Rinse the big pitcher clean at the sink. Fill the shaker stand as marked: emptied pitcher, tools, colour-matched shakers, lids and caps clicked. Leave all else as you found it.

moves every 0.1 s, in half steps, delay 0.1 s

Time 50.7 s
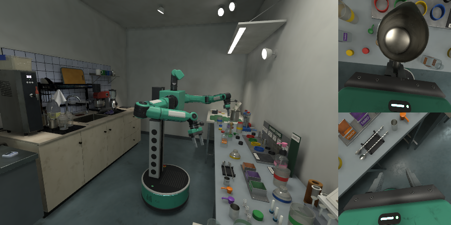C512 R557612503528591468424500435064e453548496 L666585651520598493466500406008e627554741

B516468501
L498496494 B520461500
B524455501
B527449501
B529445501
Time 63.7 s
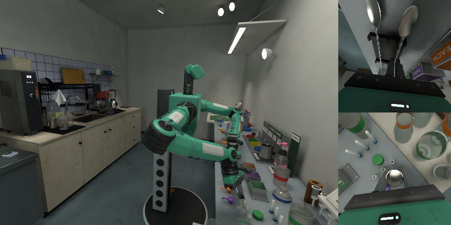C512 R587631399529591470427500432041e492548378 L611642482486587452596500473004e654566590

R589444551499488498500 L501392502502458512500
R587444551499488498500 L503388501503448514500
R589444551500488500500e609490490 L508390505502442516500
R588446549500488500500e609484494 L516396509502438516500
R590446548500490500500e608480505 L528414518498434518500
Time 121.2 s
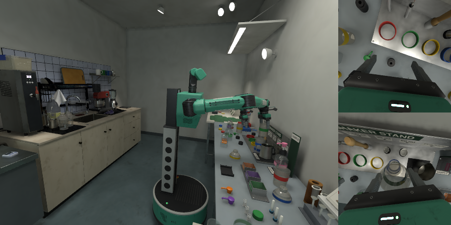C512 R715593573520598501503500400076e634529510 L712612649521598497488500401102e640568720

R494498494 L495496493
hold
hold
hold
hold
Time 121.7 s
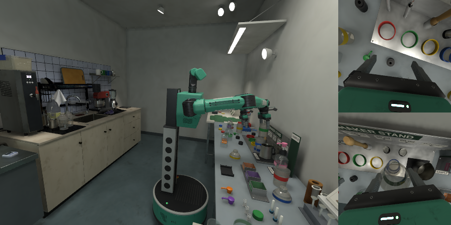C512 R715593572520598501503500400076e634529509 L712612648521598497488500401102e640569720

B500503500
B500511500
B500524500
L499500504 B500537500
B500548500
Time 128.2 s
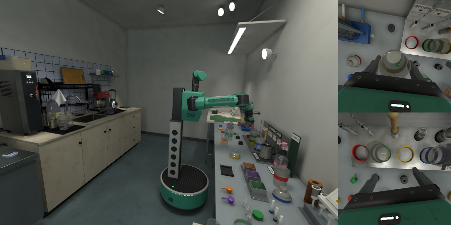C512 R709611616521598499492500400101e643531545 L729593684519598493467500406077e670566763

R457498388500510500500 L488496385500526500500
R459498387500510500500 L487498383498526501500
R461498387501510502500 L488498381498526501500
R463498386499510503500e437496432 L488498381500528500500
R463500386498510501500e434496437 L487498383499528498500
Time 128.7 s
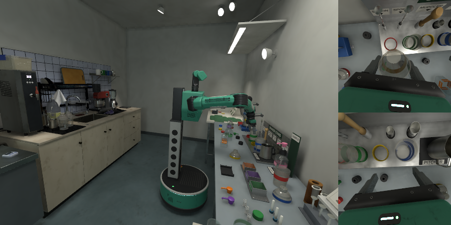C512 R698611587520598497483501401101e627529522 L726593654516598489446500416077e680567741

R462498388500510500500e431502438 L488496385499526498500
R462498388500510500500e427510439 L488498385499526498500
R464498390500510500500e430508449 L488498385500526500500
R462500388498510501500 L488504385498526501500
R462498390498510501500 L489512389497526499500
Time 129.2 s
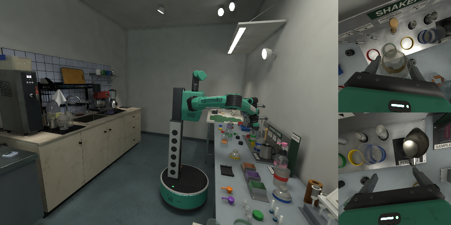C512 R689611558520598495474501403101e607529505 L724593623513598486427500432077e686565715

R462496390500510500500 L491532405499524498500
R464496390500510500500 L491554429499520498500
R464498390500510500500e434510471 L495574462498514501500e490530467
R464498394498510501500e439506478 L498580488498508501500e490534491
R464496394498510501500e442510481 L499568504
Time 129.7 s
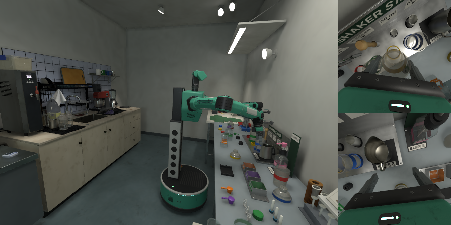C512 R680611528519598494466501406101e587532495 L722604600510598483415500447077e685568696

R463498392498510501500e443516483 L498554505499502498500
R465498392500510500500e446514486 L499532503
R464498390500510500500e454512489 L497520503
R466498389498510501500e463512492 L499508503
R467500391498510501500e468510495 L499504503
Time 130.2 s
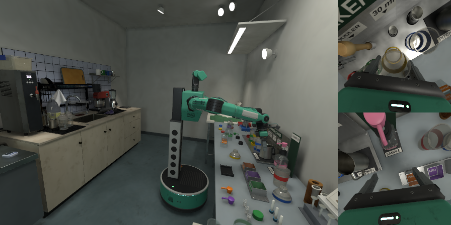C512 R672611499519598492458501409101e571535490 L722617600511598482414500449077e684574697

R470500389498510501500
R475502390497512499500
R481504394499512498500
R490506403500510500500
R514512421498510501500
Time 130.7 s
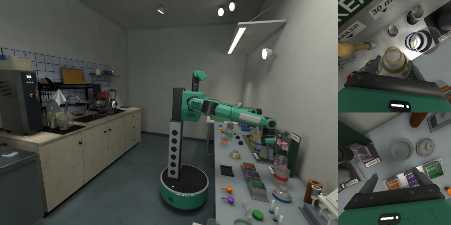C512 R665612469518598490449500414101e564539489 L722618600511598482414500449077e683575697

R535518438497510499500
R544520463497506499500 L499498504
R543516482497504499500e569502513
R531510493e555500512
R518502498498502501500e539504509
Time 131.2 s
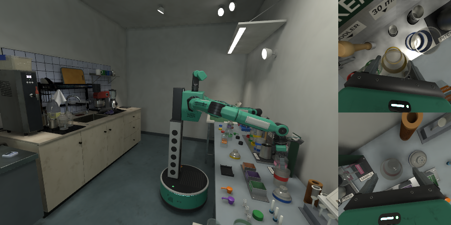C512 R673617454517598489443500417101e577540491 L722618600511598482414500449077e683575697

R508500499500502500500
hold
R501498502
hold
hold
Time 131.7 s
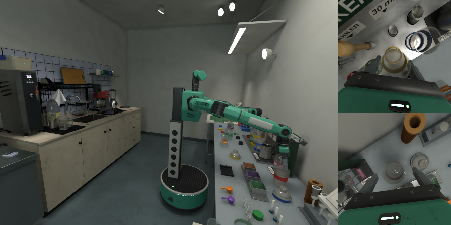C512 R676618453517598488443500418101e581540492 L722618600511598482414500449077e683575697

hold
hold
hold
R498496507 L500498506
R499496509
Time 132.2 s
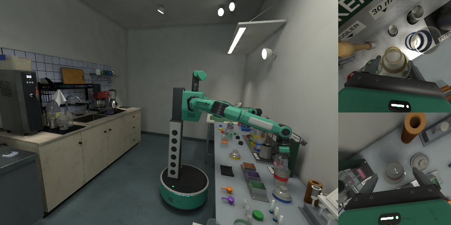C512 R676618453517598488443500418101e581540492 L722618600511598482414500449077e683575697

hold
hold
hold
R498524505 L497514503
R498550507 L498532505
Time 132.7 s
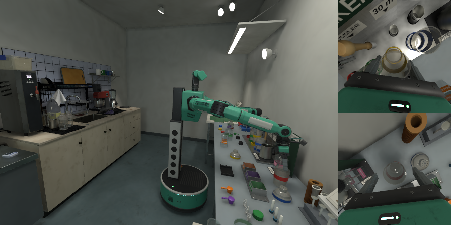C512 R676618454517598488443500418101e581540492 L722618601511598482414500449077e683575698

R498556507 L498540505
R498544505 L499532503
R496528506 L497522503
R496516506 L497514503
R499506504 L497508503
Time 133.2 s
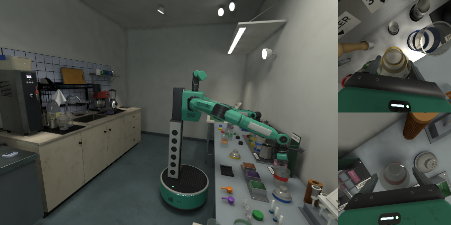C512 R676630455517598488442500418101e583545492 L722626601511598482414500449077e682579698

L499502503
R499498503
hold
hold
R499496503500500500466
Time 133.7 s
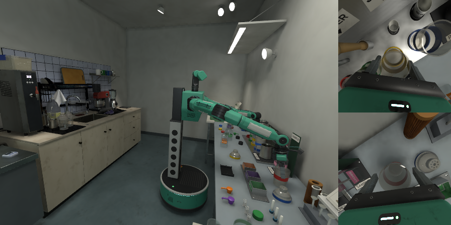C512 R676632455517598488443500418101e583546492 L722627601511598482414500449077e682580698

hold
hold
hold
hold
hold
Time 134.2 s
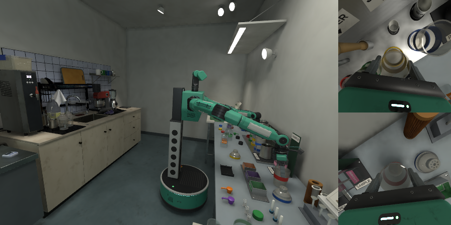C512 R676632455517598489443500418076e583546492 L722627601511598482414500449077e682580698

R497466503 L499502503500500500519
R493434505 L499496503
R482408509500498500500 L499466503
R468402512500494500500e459464492 L499430503
R457398516500492500500e450464491 L497406503500496500500
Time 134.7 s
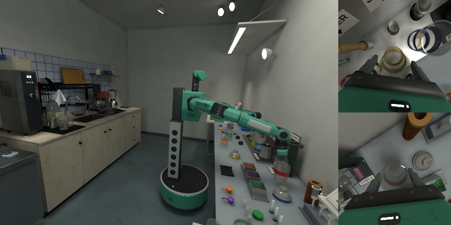C512 R675621456517598488443500418076e579542491 L722625601510598482414500449096e682579698

R453400522501492502500 L496400512500492500500
R462406542501490502500 L494418547500488500500
R475416565501486502500 L490442584500484500462e510480573
R492432590500484500500 L489468604500484500500
R506448604500484500500 L489480604498484501500
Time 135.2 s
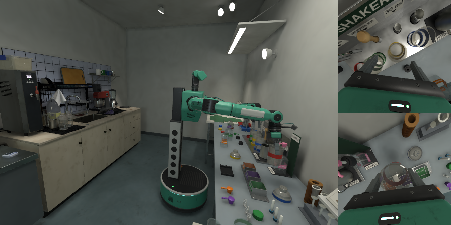C512 R665597463517598490451500413076e564535489 L721604610512598483418500442086e685570706

R516466609501484502500e514482503 L486490597501486502500
R523478609503484501500e525478506 L487494594501486502500
R528484611502484499500 L487496594501486502500
R528490613500484500500 L487496598500486500500
R531490614500484500500 L487496598500486500500
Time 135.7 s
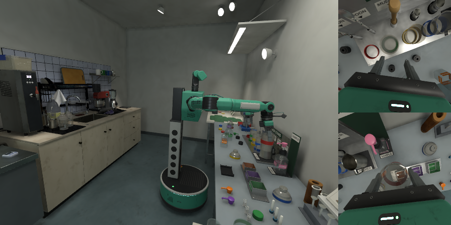C512 R669588491519598493464500407076e565531490 L718601635514598485427500432058e683571730

R530494612500484500500e553480512 L487498598500486500500
R531496610502484499500e557478516 L488498596500488500500
R532498612502486499500e564478519 L486498597501488502500
R534498611500486500500e568480522 L486500597501486502500
R534496611500486500500e571484525 L488498596500486500500
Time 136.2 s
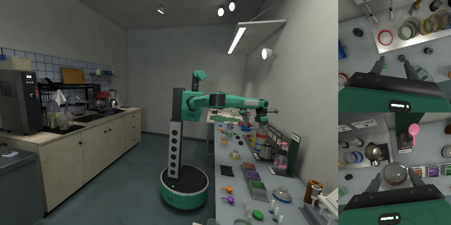C512 R677588520519598496477500403076e578526493 L715601660516598486436500424058e674571752

R531496610500484500500e572484529 L488500596500486500500
R531496610500484500500e574480535 L486498597500486500500
R531498610500486500500e576482538 L486498597500488500500
R533498609502486499500e577488542 L486498595500488500500
R533498607502486499500e577488547 L487496594500486500500
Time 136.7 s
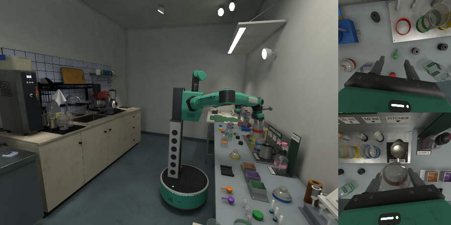C512 R686587549519598498490499400076e596521501 L712601685518598488446500416058e661568773

R533498607500486500500e576488551 L486500595501486502500
R531496608499484498500e576492555 L487498592503488501500
R531496608501484497500e572494559 L487498586502488499500
R533498607502486499500e573496565 L487498571500490500500
R532498605500486500500e572498570 L490498555500492500500
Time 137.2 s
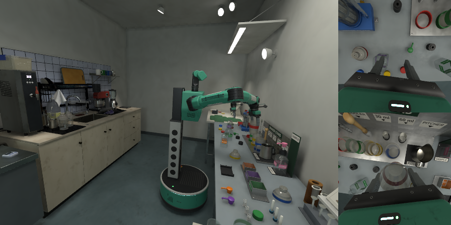C512 R695587578520598501504500400076e615518515 L709601710519598491456500410058e645561790

R535498607500484500500e569500573 L494498536500494500500
R536498604502484499500e566504576 L496498523
R540498603502484499500e563510579 L497498510500498500500
R541496600501484497500e561510586 L497496503
R544496592499484498500
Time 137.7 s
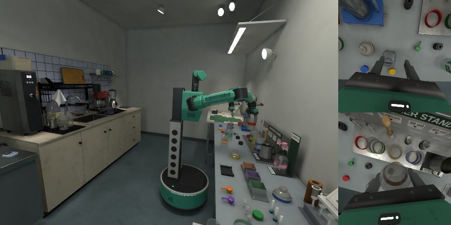C512 R705588606519598504518501402076e633518534 L708601719519598491460500408058e637557795

R547498581499486498500
R554496555501486497500
R562496529501488497500
R557498505501490497500
R544498492499494498500
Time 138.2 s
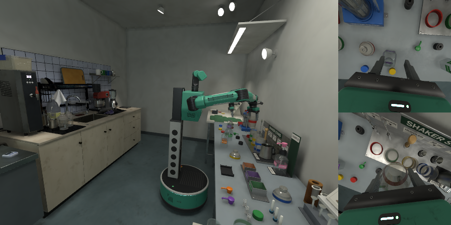C512 R719587624519598506530500405076e644522553 L707601719519598491460500408058e637557795

R528496490499496498500
R518496491
R509496495500498500500
hold
hold
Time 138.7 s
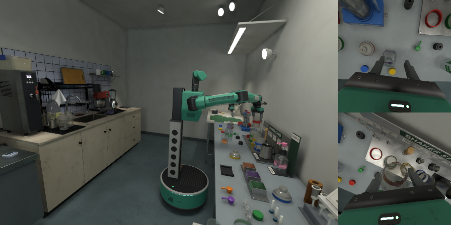C512 R727587623519598507534500406076e646525557 L707601719519598491460500408058e637557795

hold
hold
R497498497
R496498495 L496498495
R495498493
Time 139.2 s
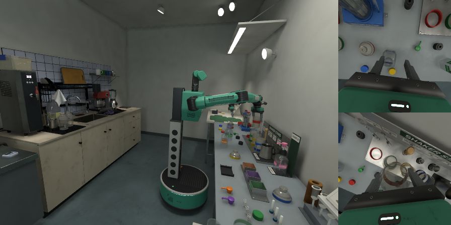C512 R727587623519598507534500406076e646525557 L707601719519598491460500408058e637557795

hold
hold
hold
B500501500
B500509500
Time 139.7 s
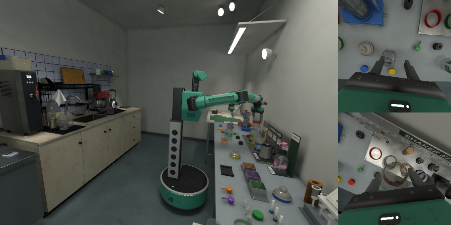C512 R727588622519598507534500406076e646525557 L707601719519598491460500408058e637558795

B500523500
B501538501
B501550501
L501502508 B501556501
B501556501
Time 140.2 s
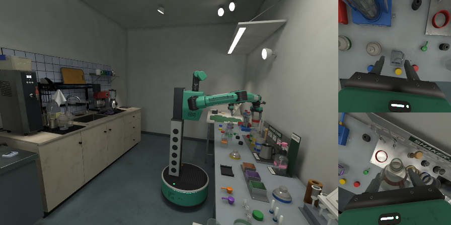C512 R731587636519598507535500406076e650525570 L711601732519598492461500408058e641557808

B501550501
B500541501
B500527500
hold
hold
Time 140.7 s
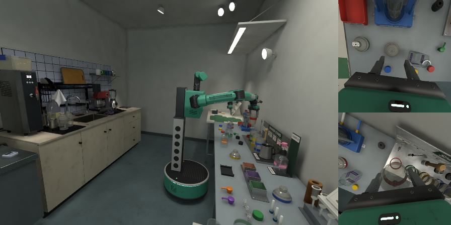C512 R738588660519598507535500406076e657525593 L718601756519598491461499408058e648558831

R497498492502500499500
hold
R498498507
hold
hold
